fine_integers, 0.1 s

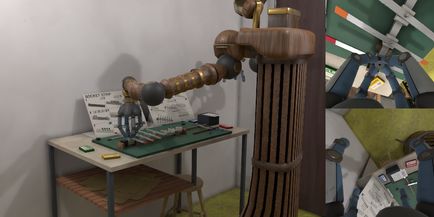R 450 -677 318, 0 0 -100, 0 100 0, 195, tips 0 -110 179, 109 0 179, 0 109 179, -109 0 179. L 596 384 86, 0 0 -100, -56 -83 0, 21, tips 0 20 177, 20 -1 177, -1 -20 178, -20 1 178. Base. Camera -612 1918 573, 53 -83 -17, -84 -54 0
45027,-67706,31828,-8,-31399,-25,19540,0,-10958,17893,10937,1,17900,4,10938,17899,-10938,3,17899,59588,38398,8640,-30053,9131,30,2056,0,1990,17712,2008,-56,17720,-122,-2026,17783,-2018,131,17787,0,0,0

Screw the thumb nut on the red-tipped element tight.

45022,-67721,31818,-9,-31409,-17,19540,0,-10955,17894,10935,1,17900,4,10935,17900,-10935,2,17900,59561,38371,8763,-27560,15058,46,554,0,762,17027,310,144,16720,177,-122,16681,-15,-167,16685,0,-4,0
